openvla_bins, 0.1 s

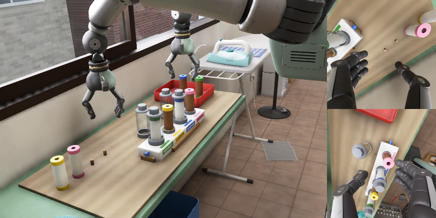R 78 -136 1288, 5 92 40, 99 0 -13, 64, tips 0 -42 145, 23 40 147, 0 40 147, -23 40 146. L -192 11 1080, 6 92 40, -96 15 -22, 65, tips 0 42 145, 23 -40 147, 0 -40 147, -23 -40 147. Base. Camera 1424, -6 -92 -39

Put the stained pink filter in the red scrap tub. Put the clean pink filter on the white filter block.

132 138 130 129 147 136 129 128 128 128 128 128 128 128 128 128 128 128 128 115 135 113 129 154 139 130 128 128 128 128 128 128 128 128 128 128 128 128 128 128 128
